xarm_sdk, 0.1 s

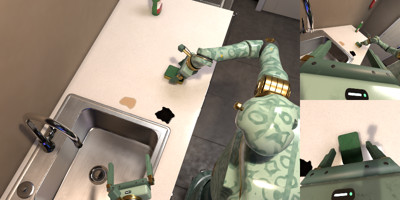R 439 -380 953, 53 -5 -85, -9 -100 0, 94. L 432 171 1210, 43 -87 -23, -84 -48 26, 110. Camera 270 412 2131, 17 -45 -88, -93 -36 0
right.set_servo_cartesian([439.1, -379.9, 953.0, -180.0, -31.8, -5.4])
right.set_gripper_position(726)
left.set_servo_cartesian([431.7, 171.1, 1210.2, 131.8, -69.9, -13.9])
left.set_gripper_position(850)

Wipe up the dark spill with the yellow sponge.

right.set_servo_cartesian([442.6, -379.4, 938.6, -180.0, -31.9, -5.4])
left.set_servo_cartesian([431.5, 171.1, 1210.3, 131.8, -69.9, -13.9])
